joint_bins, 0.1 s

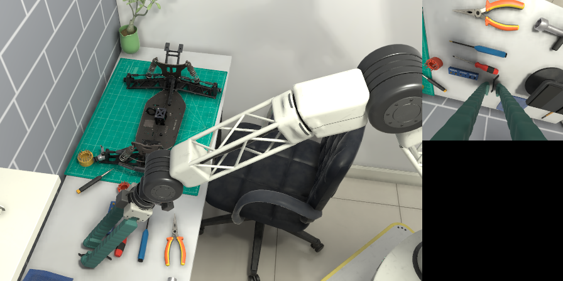R joints -56 32 93 1 22 -2, 674 901 783, 30 46 -84, -83 55 0, 26. Torso joints 191. Camera 10 990 1958, 52 -39 -76, -59 -80 1

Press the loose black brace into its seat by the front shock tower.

128 128 128 128 128 128 35 128
